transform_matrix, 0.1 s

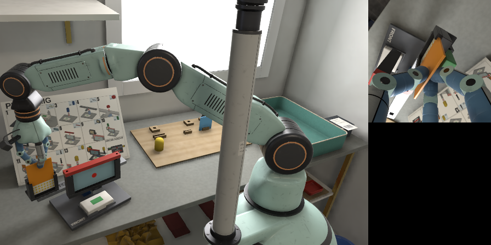R 338 570 214, 2 -3 -100, 97 26 1, 0, tips 0 -9 147, 6 4 146, -5 5 146. Base. Camera -469 579 772, 75 -45 -48, -47 -88 8
matrix: -0.261 0.965 0.018 0.338 0.965 0.261 -0.026 0.570 -0.030 0.010 -0.999 0.214; gripper: 0.000; thumb: 0.000 -0.009 0.147; index: 0.006 0.004 0.146; middle: -0.005 0.005 0.146
base: 0.000 0.000 0.000

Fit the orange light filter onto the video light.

matrix: -0.260 0.965 0.017 0.339 0.965 0.261 -0.027 0.570 -0.030 0.010 -0.999 0.196; gripper: 0.007; thumb: 0.000 0.007 0.137; index: -0.011 -0.006 0.133; middle: 0.013 -0.007 0.133
